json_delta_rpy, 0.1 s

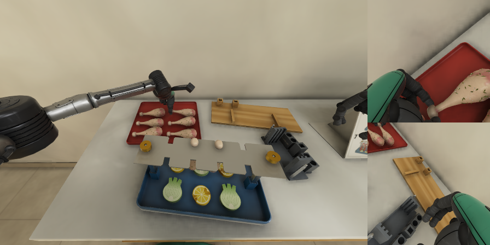R 386 -416 210, -1 0 -100, 94 33 -1, 35, tips 15 22 124, 23 72 125, 6 71 125, -10 40 66, -21 39 60. L 664 63 42, 0 0 -100, -100 1 0, 9, tips 16 -29 124, 16 -60 125, 6 -44 67, -10 -40 59, -21 -40 53. Base. Head 0 34. Camera 160 0 443, 72 0 -69, 0 -100 0

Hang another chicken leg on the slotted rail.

{"left": {"position": {"x": -0.3, "y": -7.8, "z": 14.6}, "rotation": {"roll": -0.2, "pitch": 0.0, "yaw": 0.0}, "grip": 0.00, "little": {"little_x": -0.3, "little_y": -0.8, "little_z": -1.0}}}
